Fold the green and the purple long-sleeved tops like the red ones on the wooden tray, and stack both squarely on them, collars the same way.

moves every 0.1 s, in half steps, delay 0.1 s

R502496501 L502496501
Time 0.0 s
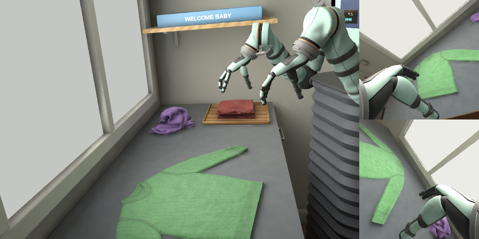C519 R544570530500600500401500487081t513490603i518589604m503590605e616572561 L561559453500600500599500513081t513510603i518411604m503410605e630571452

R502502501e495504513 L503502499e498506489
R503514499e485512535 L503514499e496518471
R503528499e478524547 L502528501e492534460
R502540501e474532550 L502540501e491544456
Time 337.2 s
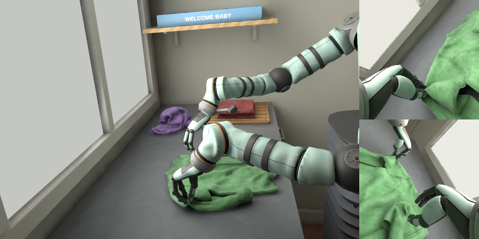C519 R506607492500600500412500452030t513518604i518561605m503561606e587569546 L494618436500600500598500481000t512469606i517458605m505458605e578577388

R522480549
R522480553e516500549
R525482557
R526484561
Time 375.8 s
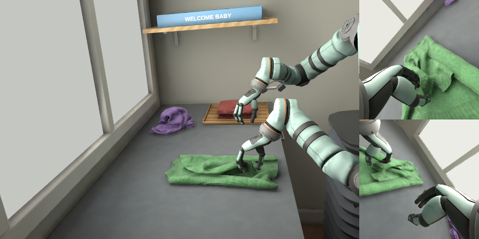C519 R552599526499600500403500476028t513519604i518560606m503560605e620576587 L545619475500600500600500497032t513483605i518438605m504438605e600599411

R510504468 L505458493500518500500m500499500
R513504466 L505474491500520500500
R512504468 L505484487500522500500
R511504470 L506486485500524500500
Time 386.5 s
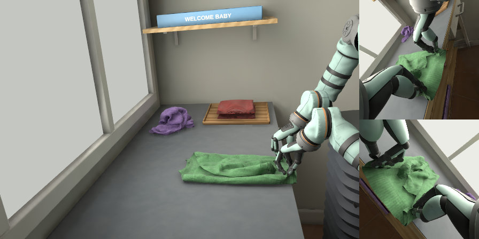C519 R575621493500600500401500510000t512533603i516545605m503541604e629599556 L572619462500600500570500429000t506457601i518462604m503445604e617596381

R513500499 L516508502499494502500
R509500499e500498506 L511506500500496500500
L506502500500498500500
hold
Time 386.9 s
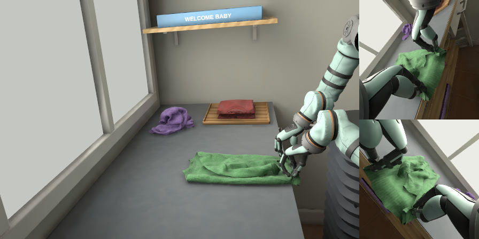C519 R577622493500600500401500510000t512533603i516545605m503541604e631600556 L575621462500600500573500432000t506457601i518463604m503445604e622597382

R502498501
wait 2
R503500499 L504500501
L504502501
R504500501 L504502501
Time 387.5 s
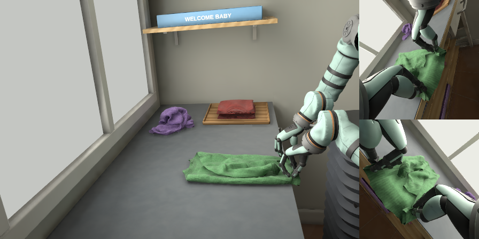C519 R577622493500600500401500510000t512533603i516545605m503541604e630600556 L575621462500600500573500432000t506457601i518463604m503445604e622597382

R504502501 L505502504
hold
Rm501494498 L502500501
hold
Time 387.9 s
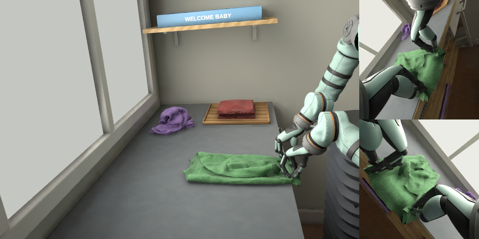C519 R577623493500600500401500510000t512533603i516545605m503541604e631599557 L575622463500600500573500432000t506457601i518463604m503445604e623597383

hold
Rt503518493
hold
Rm501494497
Rt503515494i501489495m501497497 Lt508490496i498508496m500502500
Rt502503498i502499499m500506500 Lt507504501i500496501m500500501
Rt501491500i502510500m500513500 Lt507518503i500483502m500497501
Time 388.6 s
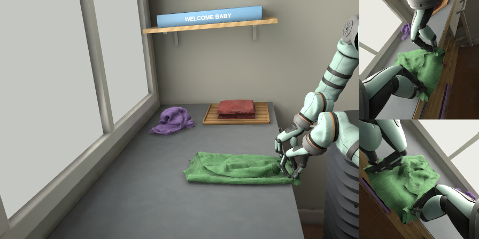C519 R577623493500600500401500510000t512533604i517545605m503541605e631599557 L575622463500600500573500432000t506457601i519463604m503445604e623597382

Rt500487501i501512500m500514500 Lt506523503i499479502m500497501
Rt500486501i500514500m500513500 Lt507524503i499479501
Rt500493501m500507501 Lt503514501i499488499
Ri500503500 Lt501504500i500496499
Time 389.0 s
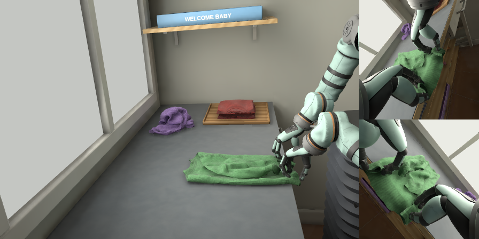C519 R577623493500600500401500510022t513522604i518557605m503556605e631599557 L575622463500600500573500432025t513479604i518442606m503442605e623597382

hold
Ri500498501 Lt499498500i500501501
Li500501501
Ri500499500 Lt500495500i500501500m500502500
Lt501489498i500505499m500504499
Lt501489498i500506499m500504499
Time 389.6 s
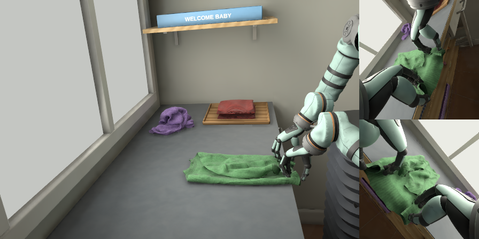C519 R577623493500600500401500510024t513521605i518558606m503557605e631599557 L575622463500600500573500432026t513480604i518441605m503442605e623597382

Lt500494498i500503499
Lt499499500i500501500m500502500
Lt499502501i500499500
Lt499503501
Rm501501500
Lt500502501i500499501
hold
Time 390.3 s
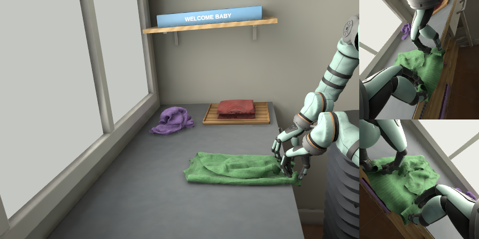C519 R577623493500600500401500510024t513521605i518558605m504558605e631599557 L575622463500600500573500432015t513473604i518445605m503446605e623597382

R502492501 L502492501
R502482501 L502482501
R502470501m499500500 L501470503i500501500m500501501
R502458501 L502458505
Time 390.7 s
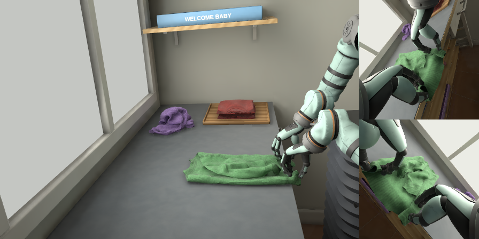C519 R577620493500600500401500510025t513521605i518557605m504558605e631600556 L575620463500600500573500432016t513474604i518444606m503447605e622597383

R500454500 L500456504
R498458499e496504477 L497458503t500499500m500501500
R493462502 L491462501500498500500t500506500i500497500m500494500
R483464504500498500500 L482464502500496500500
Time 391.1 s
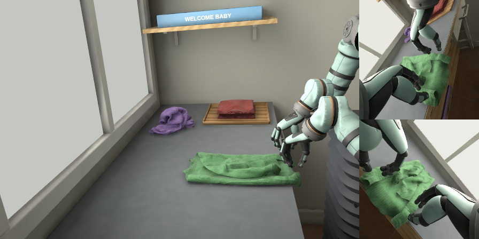C519 R577611493500600500401500510025t513521605i518557605m503558605e631601551 L574611463500600500573500432015t513474604i518445605m503447606e619598386

R477466504500496500500 L473466503500494500500
R470470506499494502500 L463470501500492500500
R462474509499492502500 L455474500500490500500
R458476510500492500500e457482512 L449476500500490500500
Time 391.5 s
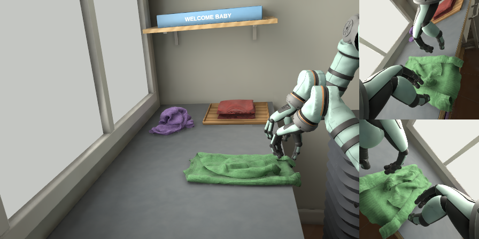C519 R571605494500600500400500506025t513521605i518557605m503558605e628601548 L567605463500600500577500436026t513480604i518442605m503441606e612599391

R462480509500494500500 L453480499499490502500
R472488506502496501500 L466488500499492502500
R486492503 L483492500
R497494501499498502500 L496494500500498500500
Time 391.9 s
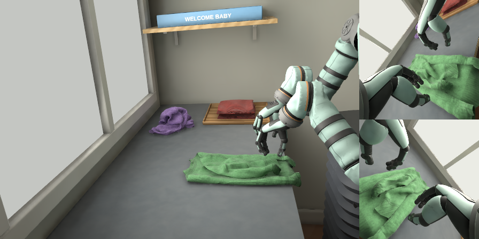C519 R563602496500600501400500502025t513521605i518557605m503558605e620597549 L558602463500600500581500441026t513480604i518442605m503441606e605598394

hold
hold
R500498500i500501500
R493498502t500496500i500504500m500504500 L494498500t500503500i500497500m500497500
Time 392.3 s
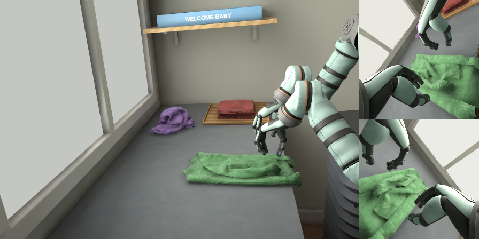C519 R563602496500600500400500501025t513521605i518557605m503558605e619597550 L558602463501600500581499442026t513480604i518442605m503441606e604598395

R483498504 L482498502499498502500
R469498509500498500500 L467498507499496502500i500497500
R455498513 L452498509500496500500
R443500515500498500500e461470524 L440498511500494500500e468492522
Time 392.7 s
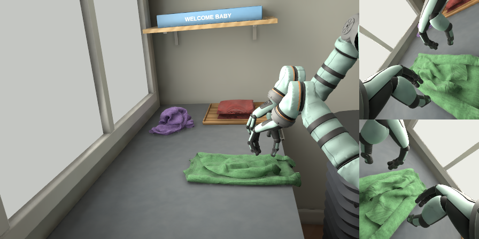C519 R557602497500600500400500501032t513517605i518561605m503562605e617595551 L552602464500600500582500443031t512482604i518439606m503439606e601597396

R436500516500496500500 L434500511500492500500
R433500517 L431500512501492503500
R436500516499498502500 L434502511501492503500
R439502515 L436504512499492502500
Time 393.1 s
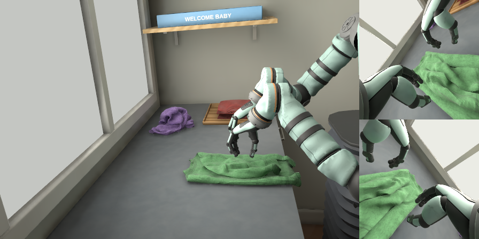C519 R542603501501600500400501499032t513517605i518561605m503562605e608588555 L536603467501600500585499448032t512483604i518438606m503438606e594594401

R439504513 L436504512499490502500
R439506513 L436504512501490503500
R439506513 L437506513502492501500
R439508513 L437508513500492500500
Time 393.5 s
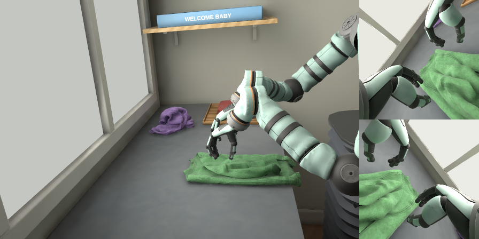C519 R528604504500600500400500498032t513517605i518561605m503562605e602583556 L522605469501600500589499454032t512483604i518438606m503438606e586591406

R439512513 L436512512499490502500
R437520513499504502500 L436520512501488503500
R439530513 L437530513501488503500
R452540509499504502500 L449538511501490503500
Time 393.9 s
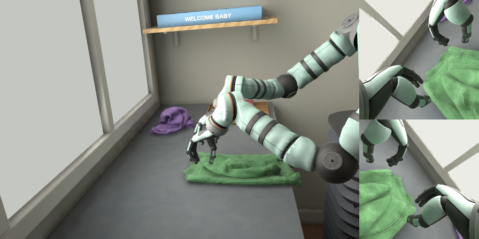C519 R514609507500600500400500500032t513517605i518561605m503562605e595577554 L507609472501600500592499461032t512483604i518438606m503438606e579586411

R466544506 L465544508
R481546504 L481548504499498502500
R493546502 L493546502
R500536500e497500492 L497534501
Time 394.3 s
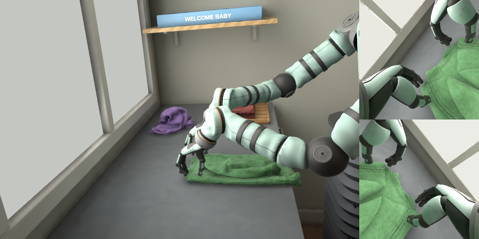C519 R506619508500600500400500501032t513517605i518561605m503562605e592575549 L500620473501600500593499464032t512483604i518438606m503438606e576584416

R502522501 L500522500
R502510501
hold
hold
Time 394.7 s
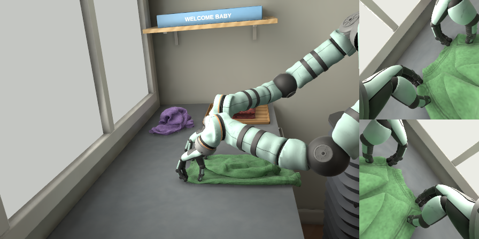C519 R506623508500600500400500501032t513517604i518561605m503562605e592575549 L499624473500600500593500464032t512483604i518438606m503438606e576584416

hold
Rt500506500i500496500m500495500 Lt501495501i500506500m500506500
L503502499
Ri500496500m500495500 Lt501494500i500506500m500506500
Rt500506500i500496500m500495500 Lt501493500i500506500m500506500
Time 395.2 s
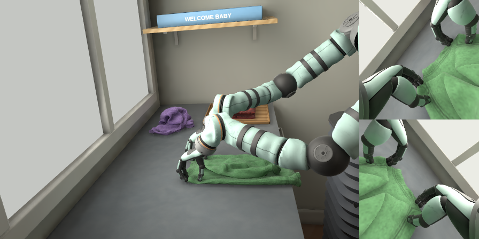C519 R506623508500600500400500501028t513518605i518559605m503559605e592575548 L499623473500600500593499464027t512482605i518442606m503442606e576584417

Rt500501500i500496500m500495500 L500504500t501492500i500506500m500506500
Ri500496500m500495500 Lt501497499i500506499m500506499
Ri500496500m500495500 Li500507500m500506500
Ri500496500m500495500 Li500506500m500506500
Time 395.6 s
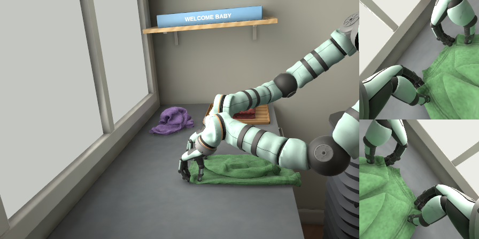C519 R506623508500600500400500501023t512518605i518554605m503553605e592575548 L500623473501600500593499464019t512480606i518449606m503449606e576584417

Ri500495500m500494500 Li500505500m500506500
Ri500495500m500494500 Li500507499m500506499
Ri500495500m500494500 Lt501497500i500506499m500507499
Ri500495500m500494500 Li500506499m500506500
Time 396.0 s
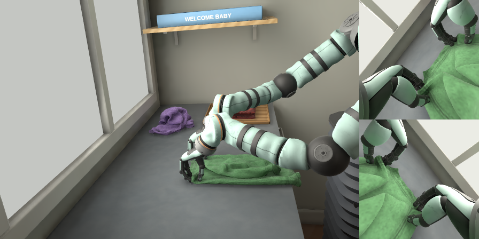C519 R506623508500600500400500501018t512518605i518549605m503547606e592575548 L499624473501600500593499464014t512482605i518455606m503455606e576584417

Ri500495500m500494500 Li500505499m500505500
Ri500494500m500494500 Lt501491499i499503499m501502499
Ri500494499m500496499 Lt502482496i499507497m501504497
Ri500495498 Lt503474493i498511495m501506496
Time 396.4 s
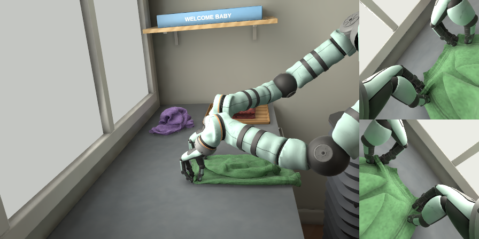C519 R506623508500600500400500501012t512518605i518544606m503540606e592575548 L499623473501600500593499464008t512481605i518461605m503461606e576584417

Rt501509499i499497499m501498499 Lt503475492i498511494m500507496
Rt501517497i499494498m501496498
Rt502524493i499491495m501494496 Lt503477492i498511494
Rt502523493i499489495 Lm498507497
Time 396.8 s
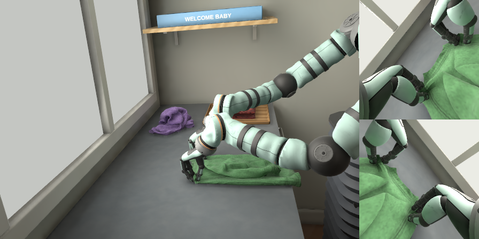C519 R506623508500600500400500501004t513522605i517539604m504537605e592575548 L499624473501600500593499464001t512476604i518462604m506462604e576584417

R502502501t502520493m500495497
hold
Rt502520493i500490495
Ri500490495
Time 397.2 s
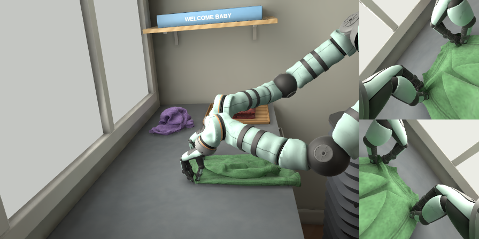C519 R506624508500600500400500501000t513526604i516537604m505536604e592575548 L499624473501600500593499464001t512476604i518462604m505462605e576584417

Rm499495497
hold
hold
hold
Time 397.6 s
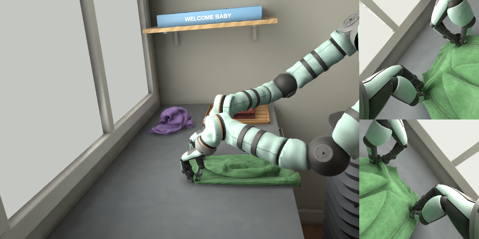C519 R506624508500600500400500501000t513527604i517537604m504536604e592575548 L499624473500600500593499464001t512476604i518462604m505462605e576584417

Ri499489494
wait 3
R502496501 L503496499501500503500
R504488501501500503500 L503490499
R506480500500500504500 L503482497501500503500
R507474498500502504500 L507474498500500504500
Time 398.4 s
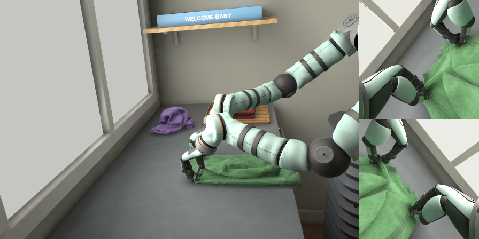C519 R506623508499600500400499501000t513527604i517538604m504536604e593576549 L499623473500600500593500464001t512475604i518462604m505462605e577585416

R508472497500500504500 L509472499502500505500
R509474499500500504500 L509472499502500505500
R506478500 L506476500
R504482500499500502500 L504482500
